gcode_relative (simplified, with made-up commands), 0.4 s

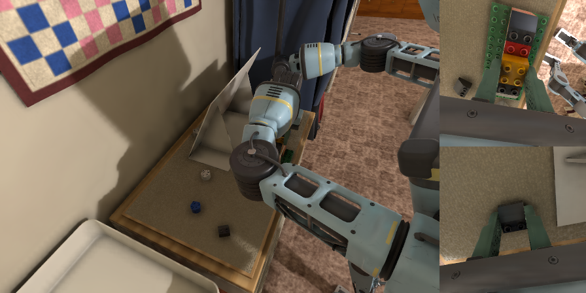R 644 -300 32, 0 0 -100, 97 25 0, 30. L 495 -66 114, -1 0 -100, -96 -27 1, 30. Base. Camera 224 495 668, 51 -51 -69, -75 -66 -7

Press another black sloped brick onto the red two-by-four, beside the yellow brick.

T1 G91 G1 X0.0 Y0.0 Z0.0 A0.0 B0.0 C0.0 S0.2
T2 G91 G1 X-0.1 Y-0.3 Z8.7 A0.3 B0.0 C0.4 S42.4
